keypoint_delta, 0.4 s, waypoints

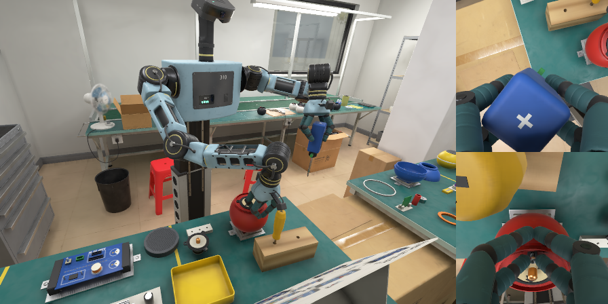R 123 476 563, -8 98 19, -92 0 -39, 0, tips 19 -5 131, 19 8 130, -19 12 131, -19 -10 131. L 328 283 739, 6 96 -28, -99 3 -10, 30, tips 19 21 129, 19 -24 130, -19 -15 129, -19 12 127. Base. Camera 614, 2 43 90, 100 -4 0

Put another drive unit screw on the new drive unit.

R490471504490500498493500492t500502499i500497498m500494498r500506498 L500499500514500502485500499t498478491i500537481m500527485r500477486 B500500500
